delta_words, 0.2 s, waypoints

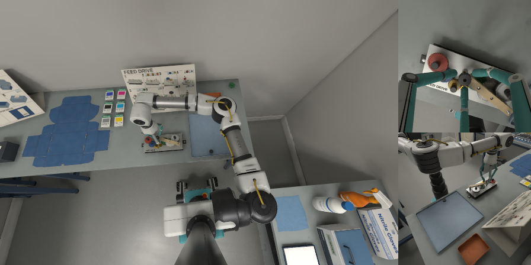R -252 908 318, 0 100 0, 100 0 -9, 33, tips 0 -23 200, 20 11 199, -20 11 199. Base. Camera 1789, 0 93 36, 100 0 0

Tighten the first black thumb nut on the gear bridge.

R down 1 near 1 close 12t500506500i493496500m507497500 B500500500
